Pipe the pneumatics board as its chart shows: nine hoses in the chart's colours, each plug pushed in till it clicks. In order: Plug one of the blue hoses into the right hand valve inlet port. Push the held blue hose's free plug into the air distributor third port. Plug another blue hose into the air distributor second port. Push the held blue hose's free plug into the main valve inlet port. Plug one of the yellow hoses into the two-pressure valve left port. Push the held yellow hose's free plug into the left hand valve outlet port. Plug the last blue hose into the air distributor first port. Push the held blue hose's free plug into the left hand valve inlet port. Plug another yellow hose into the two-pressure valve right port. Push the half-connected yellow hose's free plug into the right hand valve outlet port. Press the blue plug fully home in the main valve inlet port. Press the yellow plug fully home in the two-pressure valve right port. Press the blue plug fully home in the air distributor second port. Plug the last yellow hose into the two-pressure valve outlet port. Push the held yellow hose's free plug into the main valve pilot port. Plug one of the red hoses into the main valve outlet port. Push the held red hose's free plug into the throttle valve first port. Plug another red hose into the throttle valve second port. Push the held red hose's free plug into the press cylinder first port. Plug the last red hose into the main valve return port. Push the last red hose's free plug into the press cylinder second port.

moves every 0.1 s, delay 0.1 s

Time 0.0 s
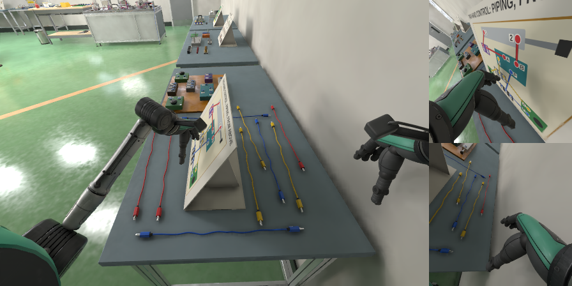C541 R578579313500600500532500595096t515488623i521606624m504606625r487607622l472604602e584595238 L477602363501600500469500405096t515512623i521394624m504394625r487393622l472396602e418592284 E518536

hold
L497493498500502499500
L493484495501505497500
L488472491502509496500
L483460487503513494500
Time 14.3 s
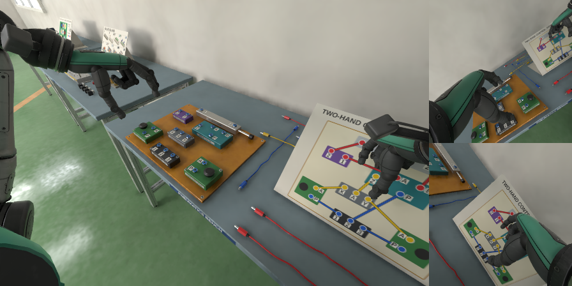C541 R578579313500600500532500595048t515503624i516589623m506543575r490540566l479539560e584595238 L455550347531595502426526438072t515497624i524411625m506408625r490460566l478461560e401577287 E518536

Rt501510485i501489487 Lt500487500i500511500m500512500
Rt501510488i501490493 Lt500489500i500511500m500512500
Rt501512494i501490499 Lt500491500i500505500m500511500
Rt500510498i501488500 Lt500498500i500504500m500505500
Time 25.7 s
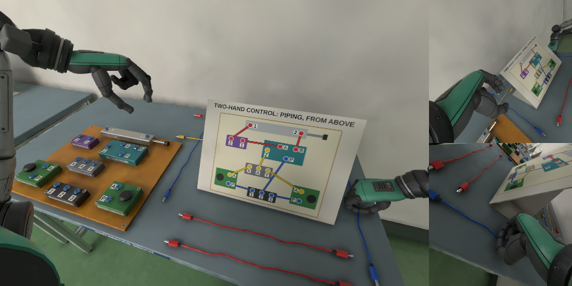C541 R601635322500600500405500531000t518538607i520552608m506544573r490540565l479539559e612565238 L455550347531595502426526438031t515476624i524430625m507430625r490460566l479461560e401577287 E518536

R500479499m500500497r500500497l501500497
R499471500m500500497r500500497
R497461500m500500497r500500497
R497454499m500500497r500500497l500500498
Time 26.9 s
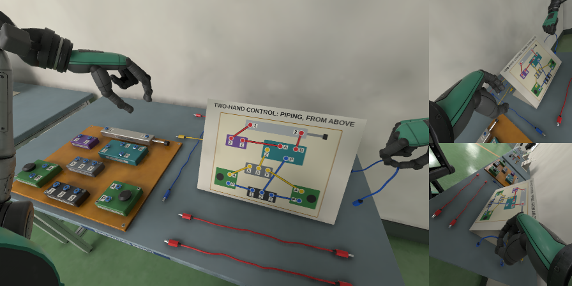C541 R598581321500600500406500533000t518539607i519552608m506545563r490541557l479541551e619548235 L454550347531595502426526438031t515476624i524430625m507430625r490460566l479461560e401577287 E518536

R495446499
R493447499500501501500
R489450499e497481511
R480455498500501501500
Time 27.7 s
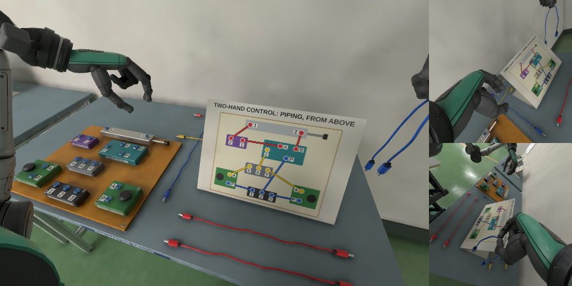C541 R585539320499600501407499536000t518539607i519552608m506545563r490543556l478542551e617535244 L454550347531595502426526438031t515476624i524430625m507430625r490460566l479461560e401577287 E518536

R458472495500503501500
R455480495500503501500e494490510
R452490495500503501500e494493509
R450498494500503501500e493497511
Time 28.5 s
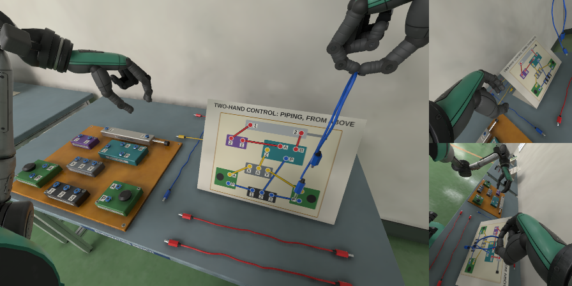C541 R544527316497600502411497545000t518539607i519552608m506545563r490543556l478542551e611529254 L455550347531595502426526438031t515476624i524430625m507430625r490460566l479461560e401577287 E518536

R491500499t501508495
hold
hold
hold
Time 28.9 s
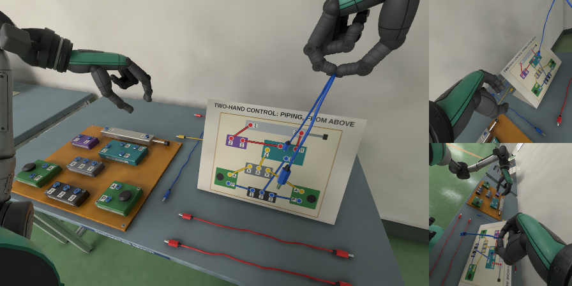C541 R538527315497600502412496547000t518539607i519552608m506545563r490543556l478542551e609528256 L454550347531595502426526438031t515476624i524430625m507430625r490460566l479461560e401577287 E518536

hold
hold
hold
hold
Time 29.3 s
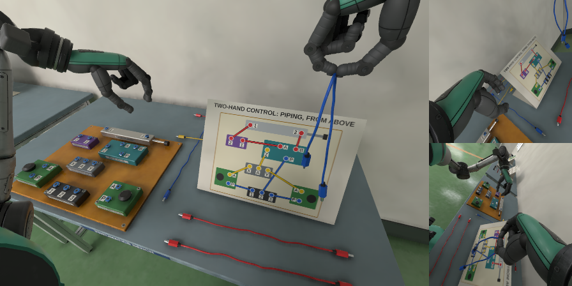C541 R538527315497600502412496547000t518539607i519552608m506545563r490543556l478542551e610528256 L454550347531595502426526438031t515476624i524430625m507430625r490460566l479461560e401577287 E518536

hold
hold
hold
hold
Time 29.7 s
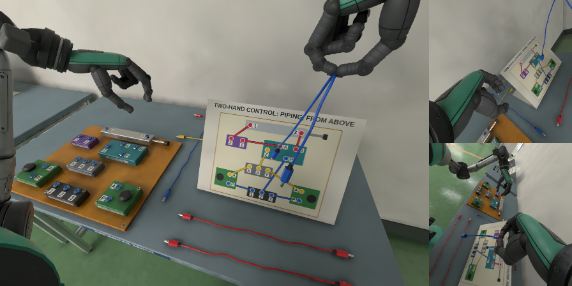C541 R538527315497600502412496547000t518539607i519552608m506545563r490543556l478542551e610528256 L454550347531595502426526438031t515476624i524430625m507430625r490460566l479461560e401577287 E518536

hold
hold
hold
hold
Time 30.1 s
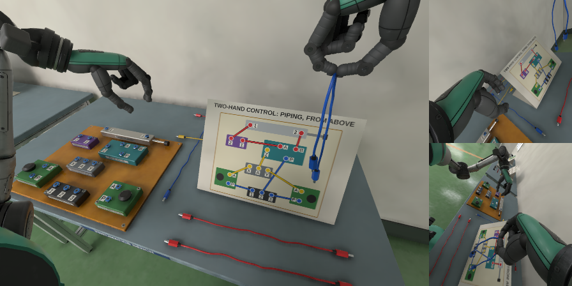C541 R538527315497600502412496547000t518539607i519552608m506545563r490543556l478542551e610528256 L454550347531595502426526438031t515476624i524430625m507430625r490460566l479461560e401577287 E518536

hold
hold
hold
hold
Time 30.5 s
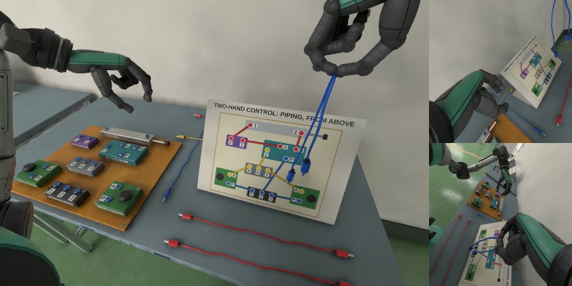C541 R538527315497600502412496547000t518539607i519552608m506545563r490543556l478542551e610528256 L454550347531595502426526438031t515476624i524430625m507430625r490460566l479461560e401577287 E518536

hold
hold
hold
hold
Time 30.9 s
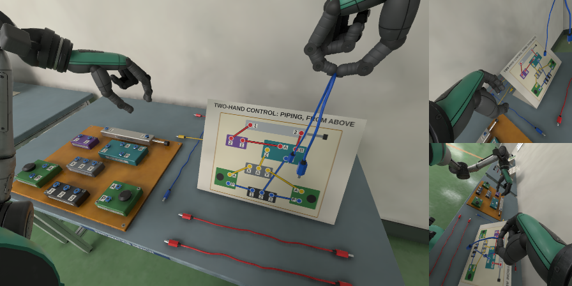C541 R538527315497600502412496547000t518539607i519552608m506545563r490543556l478542551e610528256 L454550347531595502426526438031t515476624i524430625m507430625r490460566l479461560e401577287 E518536

hold
hold
hold
hold
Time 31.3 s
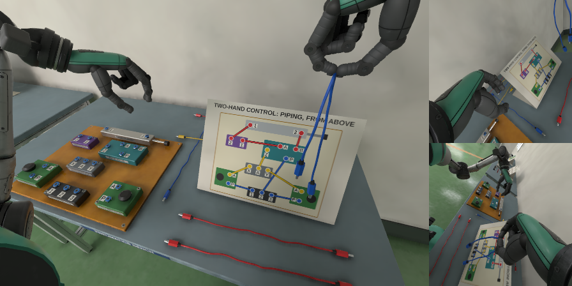C541 R538527315497600502412496547000t518539607i519552608m506545563r490543556l478542551e610528256 L454550347531595502426526438031t515476624i524430625m507430625r490460566l479461560e401577287 E518536

hold
hold
hold
hold
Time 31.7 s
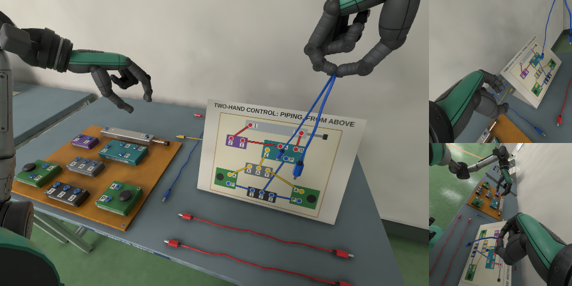C541 R538527315497600502412496547000t518539607i519552608m506545563r490543556l478542551e610528256 L454550347531595502426526438031t515476624i524430625m507430625r490460566l479461560e401577287 E518536

hold
hold
hold
hold
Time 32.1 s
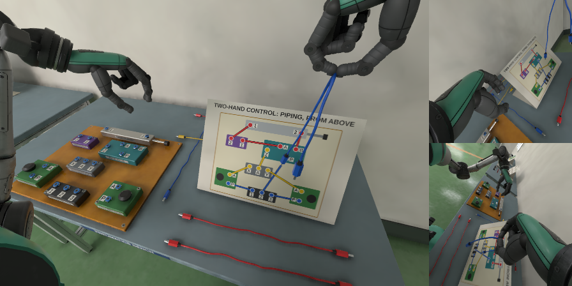C541 R538527315497600502412496547000t518539607i519552608m506545563r490543556l478542551e610528256 L454550347531595502426526438031t515476624i524430625m507430625r490460566l479461560e401577287 E518536

hold
hold
hold
hold
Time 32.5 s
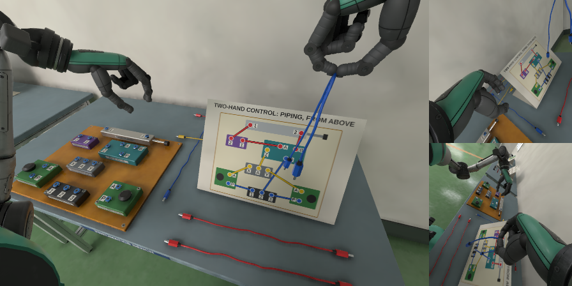C541 R538527315497600502412496547000t518539607i519552608m506545563r490543556l478542551e610528256 L454550347531595502426526438031t515476624i524430625m507430625r490460566l479461560e401577287 E518536

B500505502
B501512504
B501520507
B501527511
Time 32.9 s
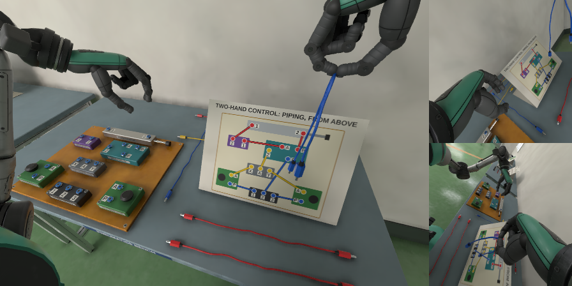C541 R538527315496600502412496547000t518539607i519552608m506545563r490543556l478542551e608528257 L454549347531595502425525438031t515476624i524430625m507430625r490460566l479461560e400577288 E518536

B501535514
B501541516
B501546518
B501551520
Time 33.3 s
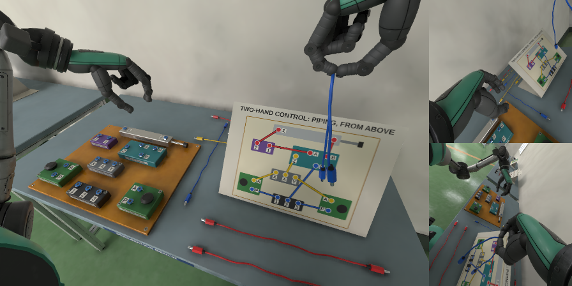C541 R538527315496600502412496547000t518539607i519552608m506545563r490543556l478542551e609528256 L454550347531595502425525438031t515476624i524430625m507430625r490460566l479461560e401577287 E518536

B502555522
B502557523
B501559523
B501560523
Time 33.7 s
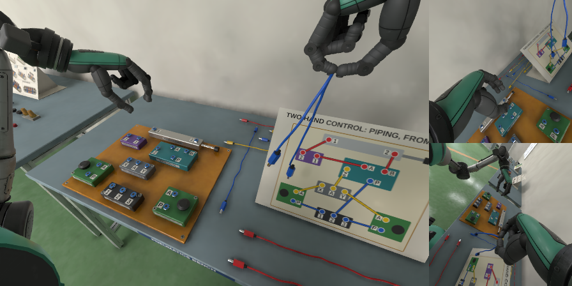C541 R538527315497600502412496547000t518539607i519552608m506545563r490543556l478542551e610528256 L454550347531595502426526438031t515476624i524430625m507430625r490460566l479461560e401577287 E518536

B502559523
B502557522
B501554521
B501550520
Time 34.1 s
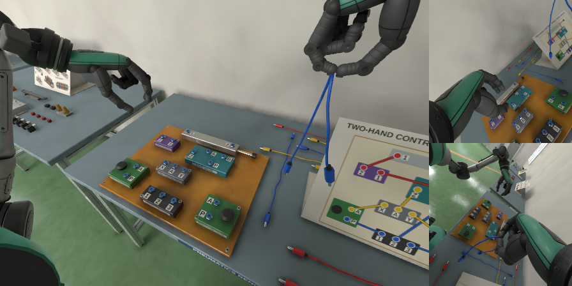C541 R538527315497600502412496547000t518539607i519552608m506545563r490543556l478542551e610528256 L455550347531595502426526438031t515476624i524430625m507430625r490460566l479461560e402577287 E518536

B501545518
R502499498 B501539516
B501533513
B501526510
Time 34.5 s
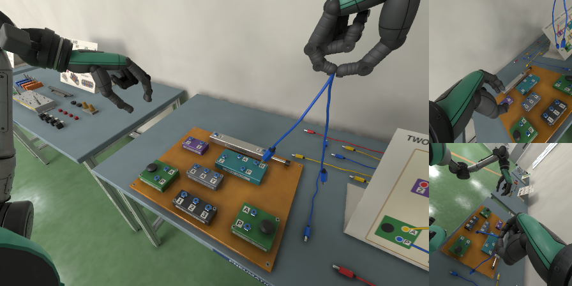C541 R538527315497600502412497547000t518539607i519552608m506545563r490543556l478542551e610528256 L455550347531595502426526438031t515476624i524430625m507430625r490460566l479461560e402577287 E518536

B501518507
B501510504
hold
hold
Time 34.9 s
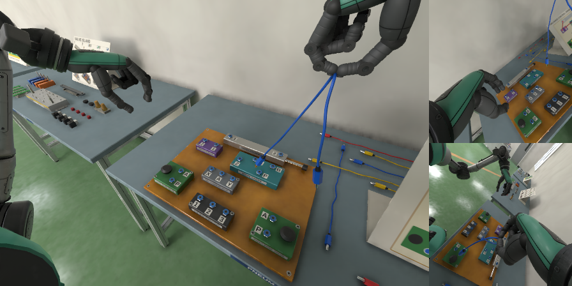C541 R539527315497600502412497547000t518539607i519552608m506545563r490543556l478542551e610528256 L455550347531595502426526438031t515476624i524430625m507430625r490460566l479461560e402577287 E518536

hold
hold
hold
hold
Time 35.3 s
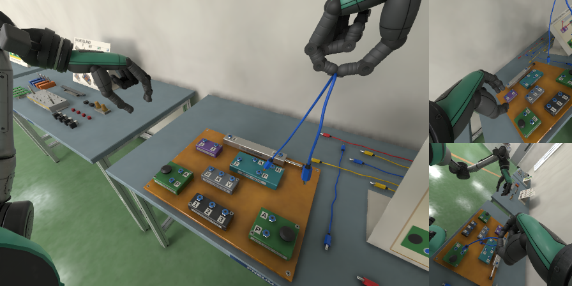C541 R539527315497600502412496547000t518539607i519552608m506545563r490543556l478542551e609528256 L454550347531595502425526438031t515476624i524430625m507430625r490460566l479461560e401577287 E518536

hold
hold
hold
hold
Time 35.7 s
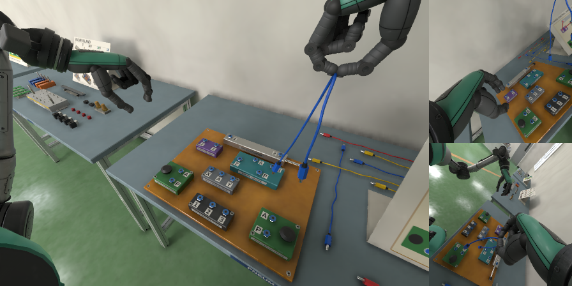C541 R539527315497600502412496547000t518539607i519552608m506545563r490543556l478542551e610528256 L454550347531595502426526438031t515476624i524430625m507430625r490460566l479461560e401577287 E518536

hold
hold
hold
hold
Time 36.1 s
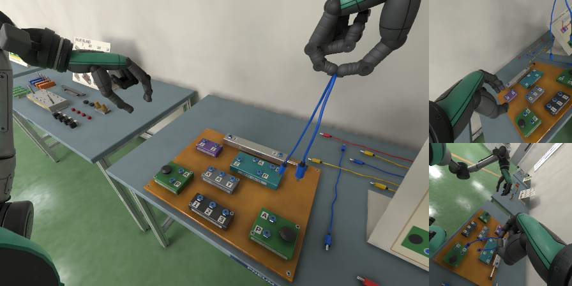C541 R539527315497600502412496547000t518539607i519552608m506545563r490543556l478542551e610528256 L455550347531595502426526438031t515476624i524430625m507430625r490460566l479461560e401577287 E518536

R500500500 L510503499499503501500
R500502500 L521507498499506501500
R500503500 L533511498498509502500
R501504500 L543515498497511503500
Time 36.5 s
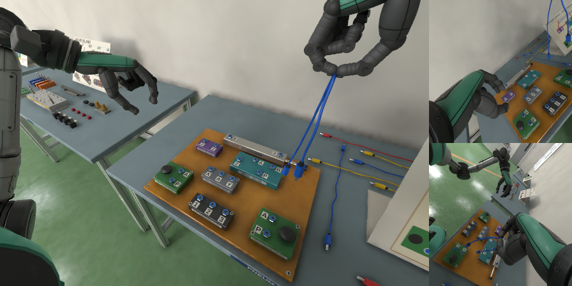C541 R538527315497600502412496547000t518539607i519552608m506545563r490543556l478542551e610528256 L459551346530595500423524442031t515476624i524430625m507430625r490460566l479461560e402577288 E518536

R501506500 L548517497496513503500
R500507499 L548517497496513503500
R499508499 L548516497497513503500e527502518
R500509500 L548516497497513502500e531503518
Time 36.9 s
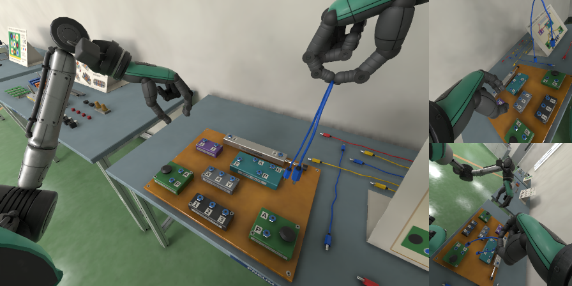C541 R539530315497600502412496547000t518539607i519552608m506545563r490543556l478542551e610530255 L478558345524597489412517456031t515476624i524430625m507430625r490460566l479461560e409576295 E518536

R500511500 L549517496497513502500e532502517
R500513499 L549517496497513503500
R500512499 L549517497497513503500
R501512500500499500500 L548517497497513502500
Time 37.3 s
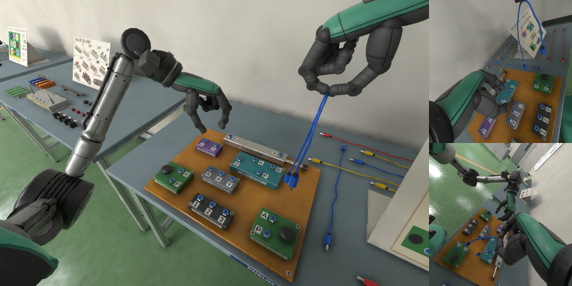C541 R538535315497600502412496546000t518539607i519552608m506545563r490543556l478542551e611532254 L499566342516597480404510474031t515476624i524430625m507430625r490460566l479461560e423576303 E518536

R500512500 L548517496497513502500
R499512500 L549516496497512503500
R500512499 L549516497497512503500
R501510499 L549517496497513502500
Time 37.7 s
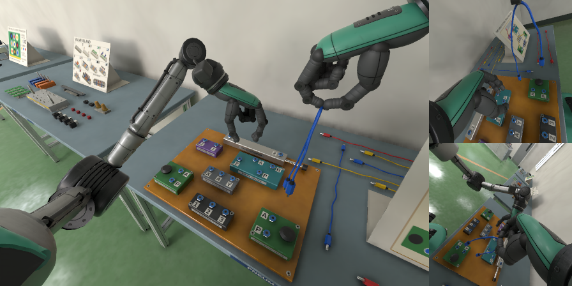C541 R538540315497600502411496545000t518539607i519552608m506545563r490543556l478542551e612535253 L520573340506596473400505493031t515476624i524430625m507430625r490460566l479461560e440574309 E518536

R500509500 L547519495497513502500e539486506
R500507500 L542521495497511502500e529481507
R500506500 L528529493498507501500e513490503
R499505499 L514537492500503500500
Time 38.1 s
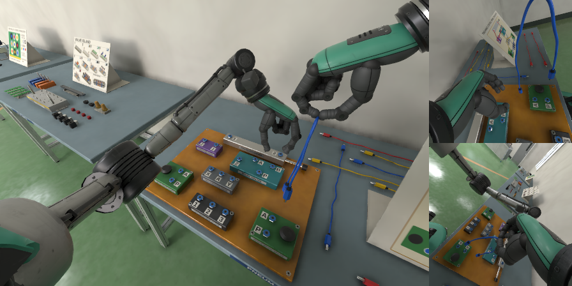C541 R538544315497600502411496546000t518539607i519552608m506545563r490543556l478542551e613537252 L539582338496595468401500512031t515476624i524430625m507430625r490460566l479461560e456567312 E518536

R498503499 L504535492500501499500
R499501500 L500525493
R500500500 L499513496
hold
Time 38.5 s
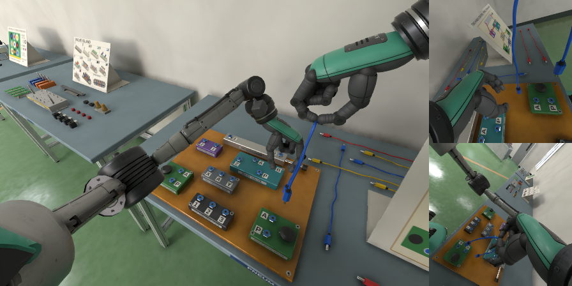C541 R538546315496600502411496545000t518539607i519552608m506545563r490543556l478542551e613538251 L543596335495594467401500516031t515476624i524430625m507430625r490460566l479461560e456571310 E518536

hold
hold
hold
hold
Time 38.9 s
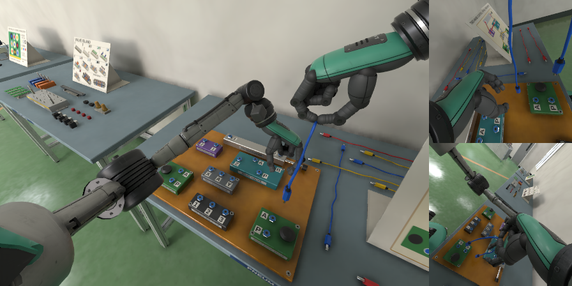C541 R538546315496600502411496545000t518539607i519552608m506545563r490543556l478542551e613538251 L543597334495594468401500516031t515476624i524430625m507430625r490460566l479461560e456572309 E518536

R499500500 L499499501
hold
hold
hold
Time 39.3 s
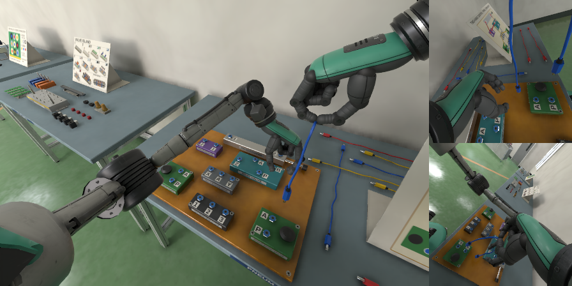C541 R538546315496600502411496545000t518539607i519552608m506545563r490543556l478542551e613538251 L543597335495594468401500515031t515476624i524430625m507430625r490460566l479461560e456572309 E518536

L503502491
L505505483499500501500
L505508478
L504509476499500500500
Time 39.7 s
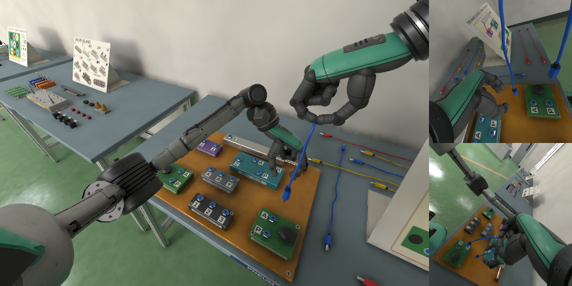C541 R538546315496600502411496545000t518539607i519552608m506545563r490543556l478542551e613538251 L544598330495594467401500515031t515476624i524430625m507430625r490460566l479461560e455573308 E518536

L501508480499500500500
L499505486
L499503493
L499501498
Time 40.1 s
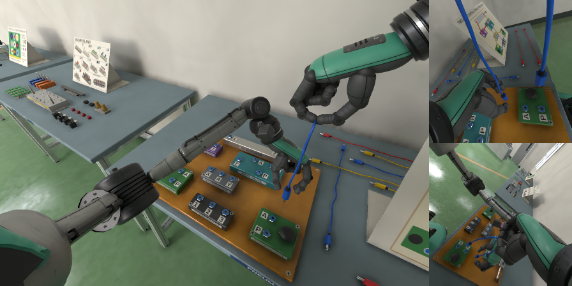C541 R538546315496600502411496545000t518539607i519552608m506545563r490543556l478542551e613538251 L545601322495594466401500515031t515476624i524430625m507430625r490460566l479461560e453578306 E518536

hold
hold
L501500498t500497500i500503500m500503500
L501500497t500495500i500505500m500505500
L501500498i500505500m500505500
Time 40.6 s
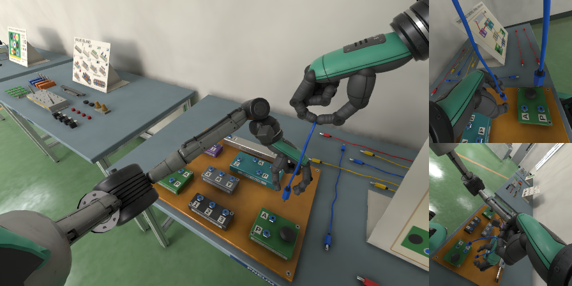C541 R538546315496600502411496545000t518539607i519552608m506545563r490543556l478542551e613538251 L544601322495594466401500515030t515476624i524431625m507430625r490460566l479461560e453578305 E518536

Lt500496500i500505500m500505500
Lt500496500i500505500m500505500
Li500505500m500505500
Lt500496500i500506500m500505500
